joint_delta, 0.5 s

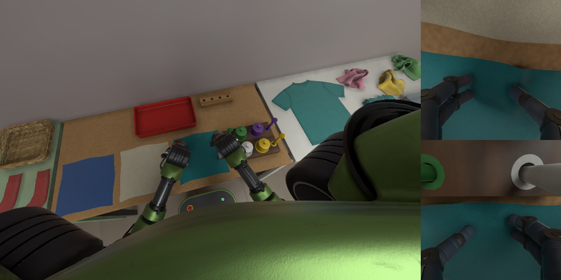R joints -22 -23 127 -12 -67 -161, 364 -129 18, -1 0 -100, -100 -7 1, 47, tips 0 -31 146, 12 31 147, -12 34 148. L joints -37 -16 122 -24 -75 -142, 367 57 19, -1 0 -100, 100 2 -1, 48, tips 0 33 146, 12 -33 147, -12 -30 147. Torso joints 612. Base. Camera 89 -15 795, 41 -10 -91, -25 -97 0

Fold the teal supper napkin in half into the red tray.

R506523496509460487514t500492499i500507500m500504499 L515517497523477476512t500506500i500495500m500492500 B500500500
